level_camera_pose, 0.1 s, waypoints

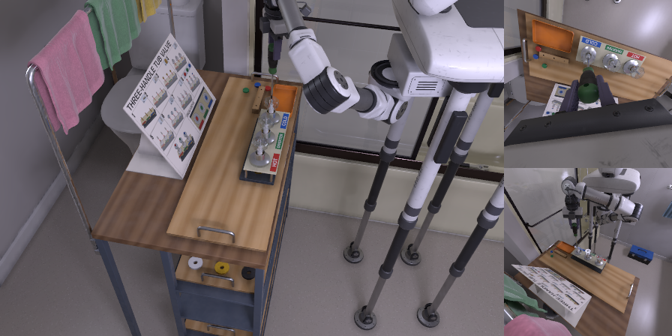R 80 766 1224, 0 100 0, 30 0 -95, 31. Camera 1096, 1 72 69, 100 -2 0
R520692556500600500530500405031

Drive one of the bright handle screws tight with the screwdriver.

R520692556500600500571500430027
